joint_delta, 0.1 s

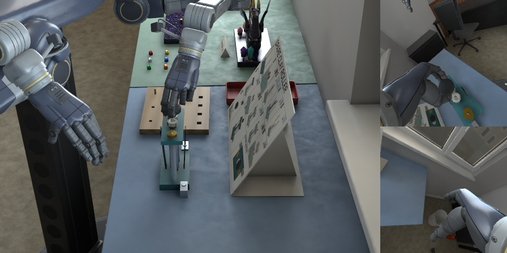R joints 93 93 -40 90 95 -103 1, 362 -471 386, 0 0 -100, 100 0 0, 96, tips 15 -12 123, 21 106 124, 4 106 125, -13 107 122, -28 104 102. L joints 28 93 -79 108 103 -62 3, 342 -52 225, -14 -4 -99, -19 98 -2, 38, tips 15 -20 124, 24 -73 125, 5 -73 125, -10 -42 56, -22 -42 51. Torso joints 544. Base. Camera 1014 -1256 1100, -38 73 -56, 90 44 -3

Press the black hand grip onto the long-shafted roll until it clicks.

L501494494502493504499485t504459485i497522494m500521492r500500500l500500500 B500500500
